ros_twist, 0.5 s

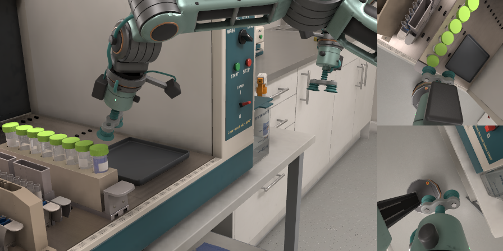R 458 -11 153, 0 38 -93, 98 -19 -8, 40. L 690 483 160, 44 -3 -90, 35 -92 20, 40. Camera 89 1086 447, 54 -78 -32, -82 -57 -2

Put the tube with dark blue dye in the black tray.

right_twist: {linear: {x: 0.000, y: 0.000, z: 0.000}, angular: {x: 0.00, y: 0.00, z: 0.00}}
right_gripper: {position: 0.040}
left_twist: {linear: {x: 0.034, y: -0.005, z: -0.021}, angular: {x: 0.15, y: 0.40, z: -0.58}}
left_gripper: {position: 0.040}
